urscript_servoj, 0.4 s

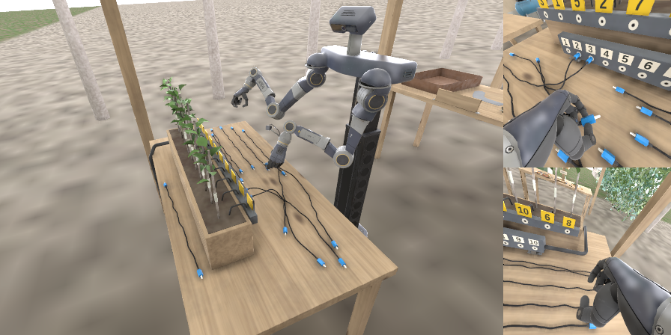R joints 32 51 42 86 7 -110 -38, 427 -534 222, 11 28 -95, 94 -34 1, 16, tips 17 25 107, 17 69 108, 6 43 74, -10 40 66, -21 39 60. L joints -23 20 -25 90 -22 -92 108, 469 -32 70, 23 -41 -88, -59 -78 20, 3, tips 18 -34 106, 19 -59 108, 7 -45 63, -10 -43 55, -22 -42 51. Torso joints 687. Base. Camera 990 1062 854, -30 -78 -55, -92 39 -5
servoj([0.5613, 0.8816, 0.7337, 1.4934, 0.1158, -1.9243, -0.6605]) # right
rq_move(214) # right
set_thumb([0.017, 0.025, 0.107]) # right
set_index([0.017, 0.069, 0.108]) # right
set_middle([0.006, 0.043, 0.074]) # right
set_ring([-0.010, 0.040, 0.066]) # right
set_little([-0.021, 0.039, 0.060]) # right
servoj([-0.4006, 0.3425, -0.4360, 1.5780, -0.3802, -1.5975, 1.8841]) # left
rq_move(247) # left
set_thumb([0.018, -0.034, 0.106]) # left
set_index([0.019, -0.059, 0.108]) # left
set_middle([0.007, -0.045, 0.063]) # left
set_ring([-0.010, -0.043, 0.055]) # left
set_little([-0.022, -0.042, 0.051]) # left
set_torso([0.687])
set_base([0.000, 0.000, 0.0000])

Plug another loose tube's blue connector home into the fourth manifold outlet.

rq_move(213) # right
servoj([-0.4025, 0.4921, -0.3417, 1.3603, -0.3467, -1.6438, 2.0603]) # left
rq_move(255) # left
set_thumb([0.018, -0.038, 0.103]) # left
set_index([0.020, -0.053, 0.106]) # left
set_ring([-0.010, -0.043, 0.056]) # left
set_little([-0.021, -0.041, 0.051]) # left
set_base([0.000, 0.000, -0.0002])
